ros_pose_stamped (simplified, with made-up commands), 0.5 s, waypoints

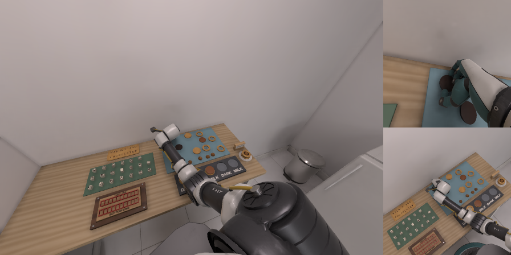R 632 -322 18, 15 19 -97, 77 -64 0, 26, tips 16 18 107, 16 76 108, 6 44 71, -10 40 63, -21 39 57. Base. Camera 64 -59 661, 58 -49 -65, -64 -77 1
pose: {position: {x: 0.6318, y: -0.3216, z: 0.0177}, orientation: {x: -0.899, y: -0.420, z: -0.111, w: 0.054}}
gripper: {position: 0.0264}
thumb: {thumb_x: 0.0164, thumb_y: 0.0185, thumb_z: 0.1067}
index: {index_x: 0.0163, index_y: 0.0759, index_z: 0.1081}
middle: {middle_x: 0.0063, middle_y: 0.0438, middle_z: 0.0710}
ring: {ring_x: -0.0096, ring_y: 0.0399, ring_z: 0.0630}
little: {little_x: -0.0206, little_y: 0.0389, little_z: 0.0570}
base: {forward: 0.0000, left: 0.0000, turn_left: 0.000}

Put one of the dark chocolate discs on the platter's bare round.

pose: {position: {x: 0.6312, y: -0.3214, z: 0.0253}, orientation: {x: -0.899, y: -0.420, z: -0.111, w: 0.054}}
gripper: {position: 0.0119}
thumb: {thumb_x: 0.0161, thumb_y: 0.0224, thumb_z: 0.1053}
index: {index_x: 0.0172, index_y: 0.0709, index_z: 0.1063}
middle: {middle_x: 0.0063, middle_y: 0.0438, middle_z: 0.0651}
ring: {ring_x: -0.0096, ring_y: 0.0399, ring_z: 0.0592}
little: {little_x: -0.0210, little_y: 0.0400, little_z: 0.0531}
